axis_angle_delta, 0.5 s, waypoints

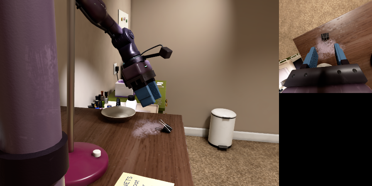R 482 -230 90, -12 -48 -87, -97 24 0, 50. Camera -114 -268 260, 96 11 -25, 13 -99 3

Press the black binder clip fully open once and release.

position: -0.6 -2.6 -2.7; gripper: 0.2
